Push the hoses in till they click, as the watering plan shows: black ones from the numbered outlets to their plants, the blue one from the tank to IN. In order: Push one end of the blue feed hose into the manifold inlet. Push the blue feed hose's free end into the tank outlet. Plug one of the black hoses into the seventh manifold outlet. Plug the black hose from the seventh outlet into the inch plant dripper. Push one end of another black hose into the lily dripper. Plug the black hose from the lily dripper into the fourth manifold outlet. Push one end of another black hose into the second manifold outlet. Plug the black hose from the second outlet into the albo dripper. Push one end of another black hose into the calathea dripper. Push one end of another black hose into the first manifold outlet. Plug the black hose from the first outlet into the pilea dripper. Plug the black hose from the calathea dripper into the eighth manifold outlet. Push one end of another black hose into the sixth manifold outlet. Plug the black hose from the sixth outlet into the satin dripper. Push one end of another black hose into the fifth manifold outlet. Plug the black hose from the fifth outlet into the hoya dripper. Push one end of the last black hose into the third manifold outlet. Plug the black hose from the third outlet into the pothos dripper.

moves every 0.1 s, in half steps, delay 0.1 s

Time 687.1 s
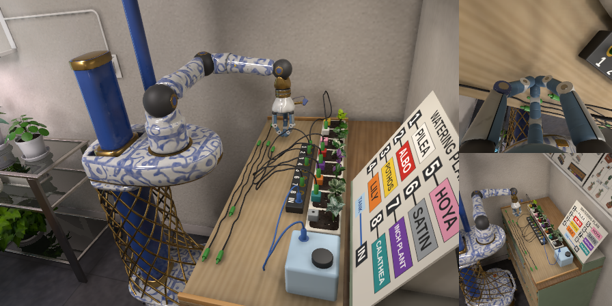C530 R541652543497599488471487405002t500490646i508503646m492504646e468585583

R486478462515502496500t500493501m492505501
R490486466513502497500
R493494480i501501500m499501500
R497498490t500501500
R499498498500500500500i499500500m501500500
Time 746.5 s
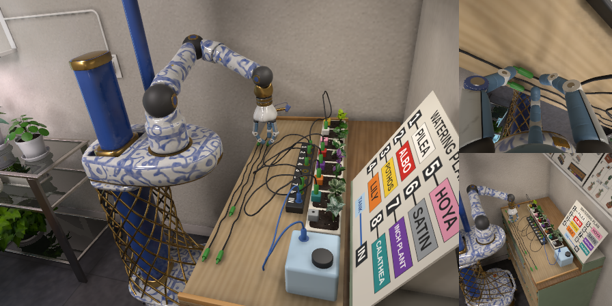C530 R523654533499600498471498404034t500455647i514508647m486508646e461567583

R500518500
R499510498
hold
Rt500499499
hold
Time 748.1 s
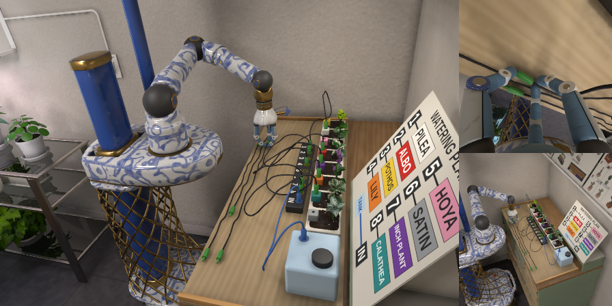C530 R523657533499600499471498404027t500456647i509505647m491505647e462569583

Rt500497498
Rt500498498
R500500500502500499500t500500499
R497498497513500497500t500501501e514488491
R496496493528500493500
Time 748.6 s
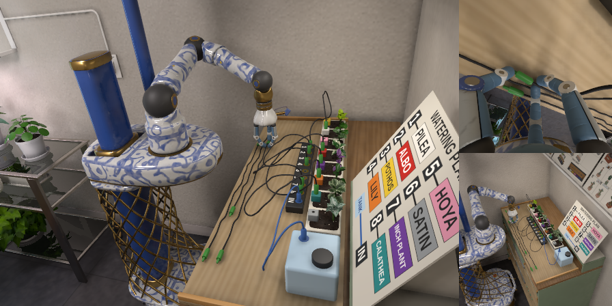C530 R523657533500600500471500404029t500453645i509505647m491505647e462569583

R498494491535500489500t500501502
R498492491537500488500e549462462
R495492491538500489500e556470458
R495494491538500489500
R497494490536498491500
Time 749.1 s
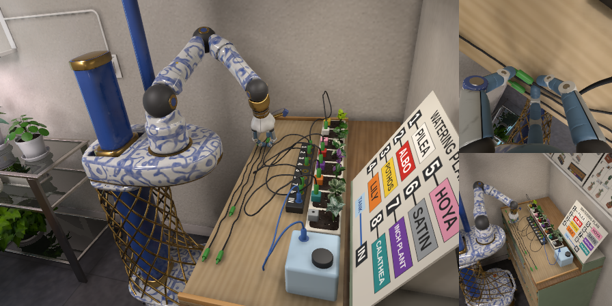C530 R523655532510594532473533410028t500455647i509505647m491505647e473560574

R496494493536498491500
R496494493538500489500e571496438
R496494493538500489500e571506435
R496494493538500492500e569512432
R496492493535500492500e561518433
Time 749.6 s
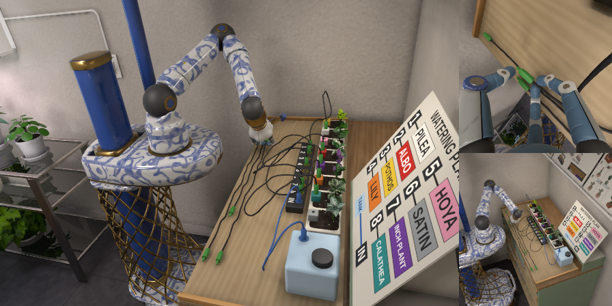C530 R522652531519577561478564426028t500455647i509505647m491505647e491557559

R496494495523500494500
hold
hold
hold
hold
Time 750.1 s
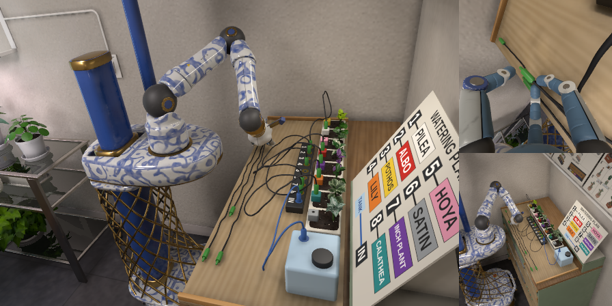C530 R522651531522567571481574436028t500455647i509505647m491505647e499559551

hold
hold
Rt500506500i498499500m502499500
Rt500506502
Rt500504503
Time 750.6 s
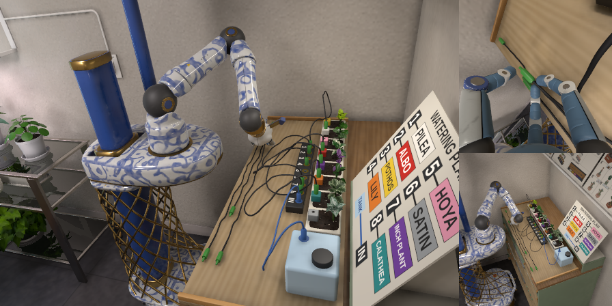C530 R522651531522567571481574436026t500457647i509505647m491505647e499559551

Rt500504502i498499499
Rt500505502
Rt500506501
Rt500507501
Rt500509500
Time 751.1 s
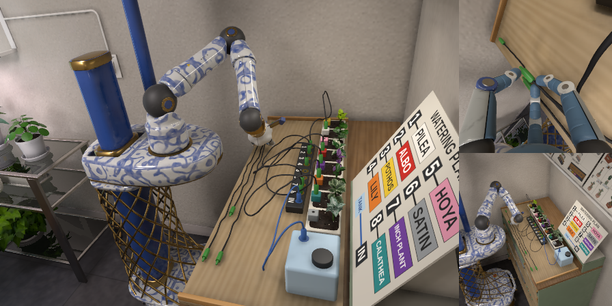C530 R522651531522567571481574436020t500465650i509504647m491504647e499559551

Rt500509499
Rt500510499
Rt500510498
Rt500509498
Rt500509497i497499499m503499499
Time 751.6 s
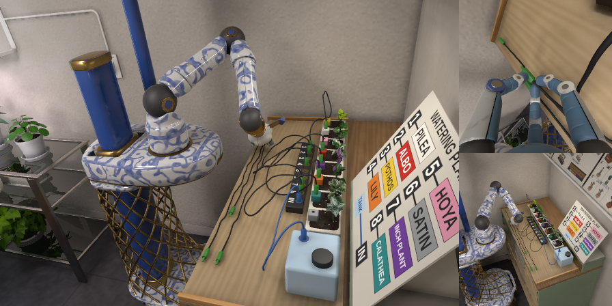C530 R522651531522567571481574436011t500479649i509504647m491504647e499559551

R500490500t500510498i494497499m506497499e497482487
R500476500e489458478
R499464498498500501500t500506499i493497499m506497499e478448487
R500456500496500501500t500506499m504499498e469454503
R502460499488500505500t500505498i489496494m511495494
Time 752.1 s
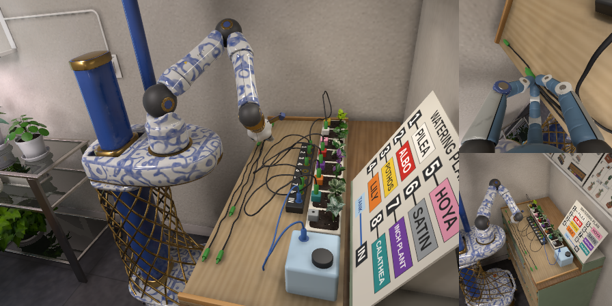C530 R522646530522568570481574435002t500490647i508503649m492503649e497552548

R500468497481500505500t500507497i486493492m515493492
R499474496477500506500t500507496i485493491m516492491
R499476496474500509500t500508496i484492491m517492491
R502476496472500507500t500509495i483492489m518492489
R502478499475500505500t500510495i482492489m519491489
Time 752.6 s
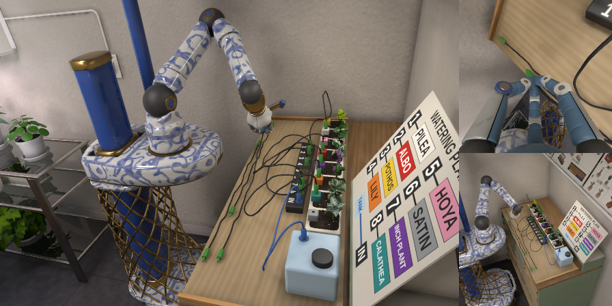C530 R522638529517581556476558422000t500492646i507502648m492503649e484543555

R500480497480500507500t500510494i482491488m520490487
R500484497482500507500t500511494i481491488m521490487
R502490499490500503500t500512493i480490486m522489485
Rt500513493i479490486m523489485
Rt500514492i479489485m524488484
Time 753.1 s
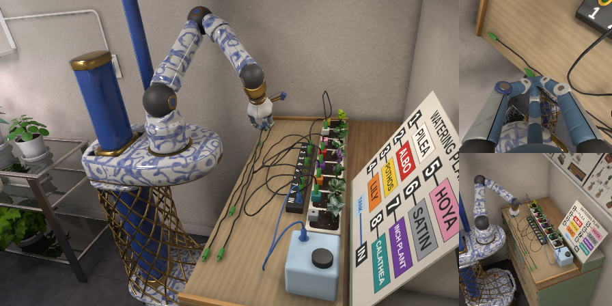C530 R521635528513589543474545415000t500492646i506502648m492502648e473541562

Ri478489484m525488483
Rt500515491i477488483m526487482
R495482497498500501500t500516491i476488482m527487481e487498506
R491458492497502503500t500517490i475487481m528486480e473486505
R485432489495504504500i475487480e459472501
R480416483495504504500t500515491i477488483m526487482e452470498
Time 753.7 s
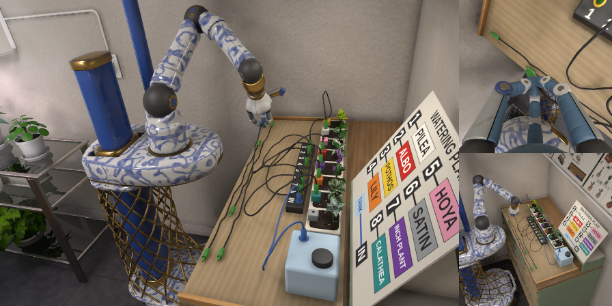C530 R520629527513590542473543414000t500492646i505502648m492503648e470539563

R473428458488510510500t500511494i482491488m521490487e467484501
R467452429478518518500t500507496i487494492m516493491e495502504
R501474411474522522500t500505498i490495494m513495493e543518495
R546490402474522522500t500506497i489495493m514494492e583532481
R574500402473522520500i487494492m515493491e599542472
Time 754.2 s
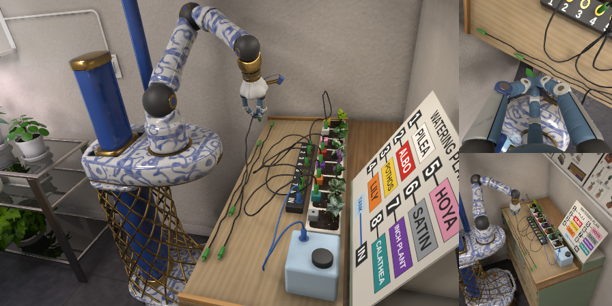C530 R517615510505597525457525413000t500492646i506502648m492503649e467537562

R580500402470524517500t500508496i486493491m517492490e598550468
R578498403470522514500i485493490e591554463
R578500403469522513500t500509495i484492490m519491489e586558457
R578506403471522512500t500510495i483492489m520490488e580560452
R577512408469522510500t500511494i482491488m521490487e575562446
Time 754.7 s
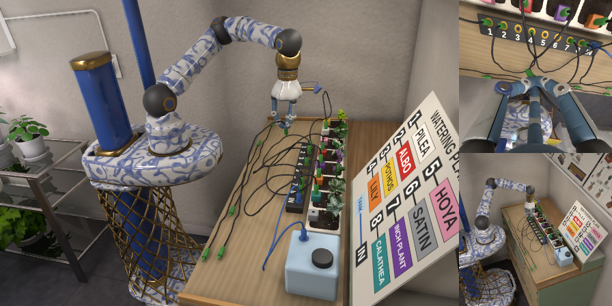C530 R537615484492600500438495422000t500492646i505502648m492503649e492550553

R564538418472518507500t500512494i481490487m522489486e564566452
R549570433477514504500t500513493i480490486m523489485e553570464
R519586461486510502500t500514492i479489485m524488484e531564490
R490584482t500511494i482491488m520490487e512548508
R476568496
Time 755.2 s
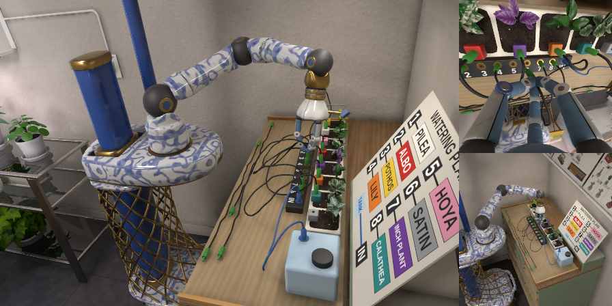C530 R549630466484597483429476434000t500493646i505503648m492503649e508567542

R474548501t500506497i488493493m515493492
R484526500t500504498i490495494m513494493
R494510499m514494493
Rt500506497i488494493m515493492
Ri487493492m516493491
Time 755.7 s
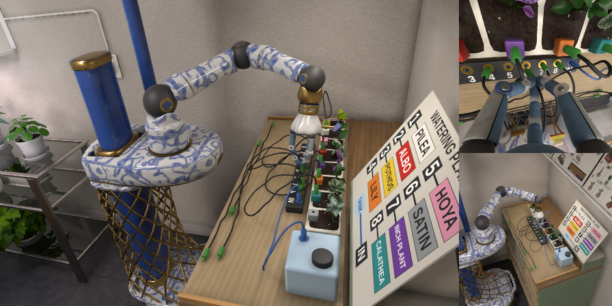C530 R545639466485597483429477434000t500492646i506503648m491503649e507571545

Rt500508496i486492491m517492490
Ri485492490m519491489
Rt500509495i484491489m520491488
Rt500510494i483491488m521490487
Rt500511494i482490487m522490486
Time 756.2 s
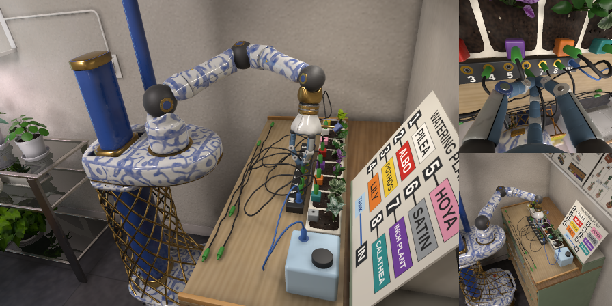C530 R545639466485597483429477434000t500492646i505502648m492503649e507571545

Rt500509495i484491489m519491488
Rt500505498i490495494m514494493
Rm513494493
Rm514494493
Rt500506497i488494493m515493492
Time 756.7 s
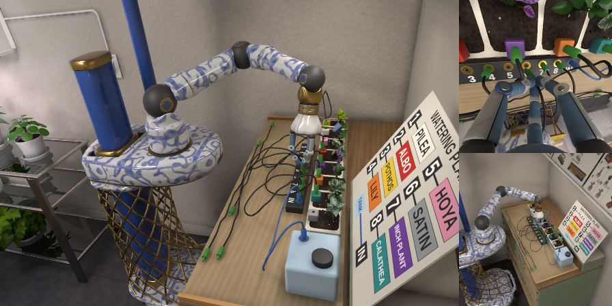C530 R545639466485597483429477434000t500492646i506503648m491503649e507571545

Rt500507497i487493492m516493491
Rt500508496i486493491m517492490
Ri485492490m518491489
Rt500509495i484491489m520491488
Rt500510494i483491488m521490487
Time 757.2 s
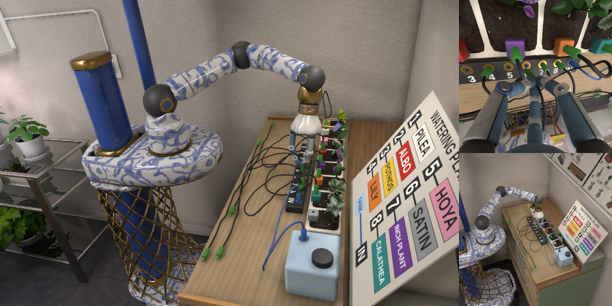C530 R545639466485597483429477434000t500492646i505503648m492503649e507571545

R502502499t500511494i482490487
R505510496i481489487m523489486
R505514493t500508496i486492491m518492490
R501512494t500505498i490495494m513494493
R496510498m514494493
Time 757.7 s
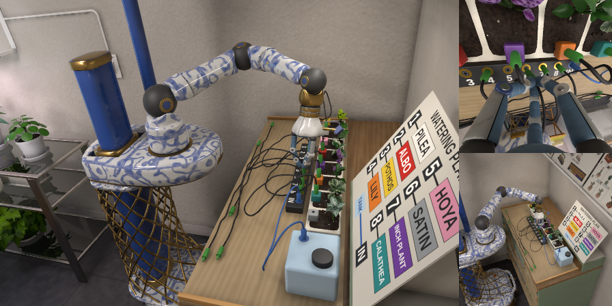C530 R545641465485597483429477434000t500492646i505502648m492503649e508572544

R496508501t500506497i488494493m515493492
R497508500t500507497i487493492m516493491
R497508500t500508496i486492491m518492490
R497506500i485492490m519491489
Rt500505497i489494493m514493492
